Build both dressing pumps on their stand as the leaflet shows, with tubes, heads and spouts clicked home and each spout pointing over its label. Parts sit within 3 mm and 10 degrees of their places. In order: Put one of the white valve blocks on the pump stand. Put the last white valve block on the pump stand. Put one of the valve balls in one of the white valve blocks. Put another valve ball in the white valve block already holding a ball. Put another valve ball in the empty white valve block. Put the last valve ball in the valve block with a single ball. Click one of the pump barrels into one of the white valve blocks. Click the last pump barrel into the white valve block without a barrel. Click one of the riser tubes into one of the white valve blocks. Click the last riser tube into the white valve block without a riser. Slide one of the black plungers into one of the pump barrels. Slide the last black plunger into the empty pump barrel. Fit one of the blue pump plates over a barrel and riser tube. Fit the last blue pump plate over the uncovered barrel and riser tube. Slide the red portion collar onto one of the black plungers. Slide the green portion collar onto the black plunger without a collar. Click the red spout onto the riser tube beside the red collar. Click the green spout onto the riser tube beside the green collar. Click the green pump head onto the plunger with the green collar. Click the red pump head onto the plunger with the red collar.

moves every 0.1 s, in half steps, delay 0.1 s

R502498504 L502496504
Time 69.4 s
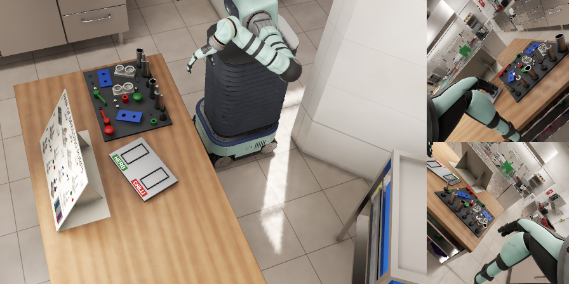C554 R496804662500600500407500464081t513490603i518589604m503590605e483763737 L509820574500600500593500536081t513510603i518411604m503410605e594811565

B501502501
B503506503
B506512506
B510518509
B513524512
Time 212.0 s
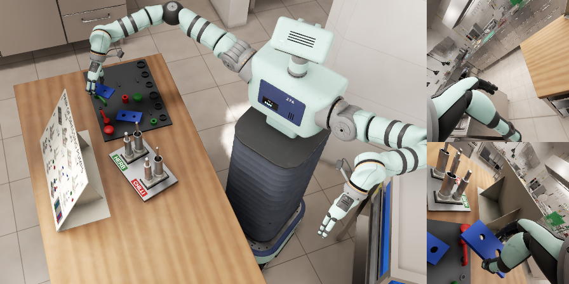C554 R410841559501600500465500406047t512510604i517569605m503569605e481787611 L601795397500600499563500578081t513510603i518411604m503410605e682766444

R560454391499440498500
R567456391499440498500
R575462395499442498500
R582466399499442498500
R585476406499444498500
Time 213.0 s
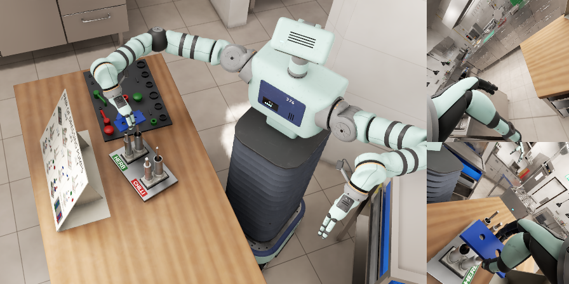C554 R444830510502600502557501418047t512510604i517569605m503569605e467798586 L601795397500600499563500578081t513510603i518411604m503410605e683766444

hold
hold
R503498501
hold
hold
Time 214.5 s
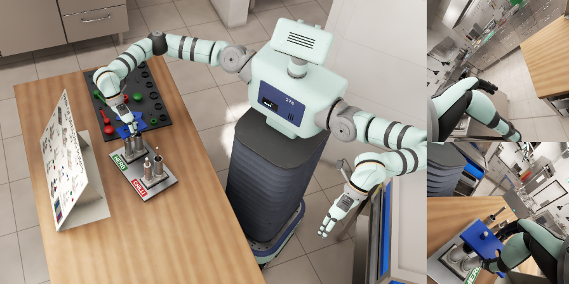C554 R444839510501600500558499419047t512510604i517569605m503569605e468804587 L601795397500600499563500578081t513510603i518411604m503410605e683767444

R501526502
R502534504
R502532504
R503524501
R503514501
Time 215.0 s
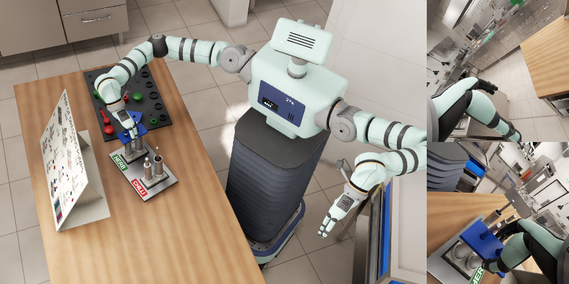C554 R444848510501600500558499419047t512510604i517569605m503569605e468807587 L601795397500600499563500578081t513510603i518411604m503410605e683767444

R503506501
hold
R501498502
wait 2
Rt500516498i500489499m500494499
R503500501t500506500i500496500m500498500
Rt500499500i500501500m500501500
Rt500499500i500502500
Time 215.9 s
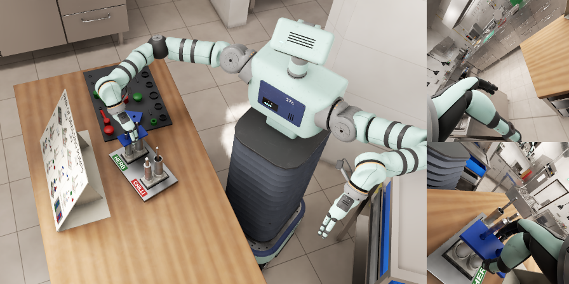C554 R444850510501600500558499419048t512508604i517569605m503569605e468809587 L601795397500600499563500578081t513510603i518411604m503410605e683767444

R501500502t500499500i500502500m500502500
R501494502t500498500i500502500m500503500
R501468502t500494500i500505500m500506500
R502438505500496500500t501494500i500506500m500506500
R507412516498482501500
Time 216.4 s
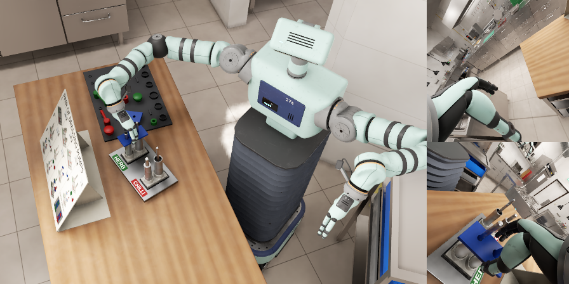C554 R444848510501600500558500419055t512505604i517572605m503573605e468807587 L601795397500600499563500578081t513510603i518411604m503410605e683767444

R511400528498466501500
R513424543497448499500
R512460551497436499500t500501500
R510492555496432500500t500501500
R506512557497430499500
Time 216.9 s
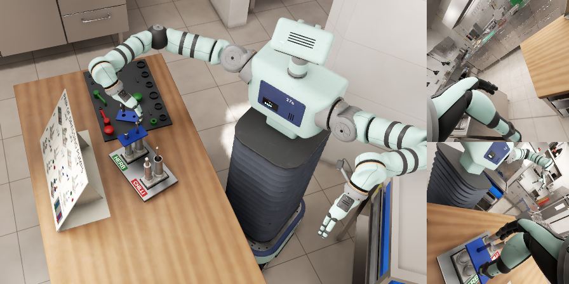C554 R447829520501600498587498451063t513501604i517577605m503577605e468796587 L601795397500600499563500578081t513510603i518411604m503410605e683767444

R503524556497430499500
R501532555497430499500
R498538554497430497500
R495544553498430496500
R491550552499430498500
